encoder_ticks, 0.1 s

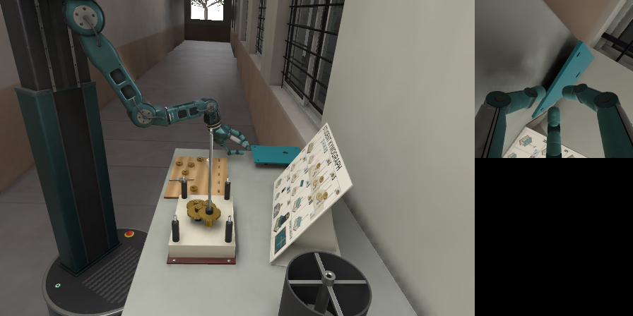R joints -59 19 79 -9 -81 27, 426 436 54, 73 45 -52, 44 27 86, 27, tips 0 -22 152, 19 11 152, -19 11 152. Torso joints 649. Base. Camera 954 -629 586, -42 80 -44, 87 49 6
1374,2264,2944,1948,1127,2359,27,0,-22,152,19,11,152,-19,11,152,649,0,0,2048

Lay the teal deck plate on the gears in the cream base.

1379,2278,2910,1950,1148,2359,27,0,-22,152,19,11,152,-19,11,152,649,0,0,2048
